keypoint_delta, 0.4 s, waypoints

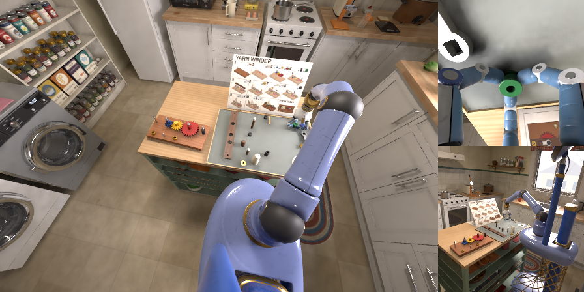R 452 703 541, 0 100 0, -64 0 77, 21, tips 0 -19 133, 16 9 133, -16 9 133. Base. Camera 712, 0 87 50, 100 0 0

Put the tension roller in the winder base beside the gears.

R500476500491500512510500489t500518487i478487479m523487479 B500500500
